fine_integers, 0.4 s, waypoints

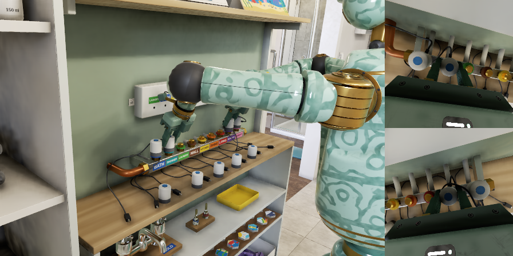R 620 -176 141, 43 1 -90, 1 -100 0, 36. L 616 183 142, 43 0 -90, 1 -100 0, 36. Base. Camera -116 923 515, 62 -73 -30, -75 -66 5
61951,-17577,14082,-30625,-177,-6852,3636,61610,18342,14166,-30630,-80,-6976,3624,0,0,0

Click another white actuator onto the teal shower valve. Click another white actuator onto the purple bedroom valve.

61996,-17577,12456,-30683,-164,-6495,0,61758,18337,12542,-30706,-75,-6568,0,-2,-5,-1
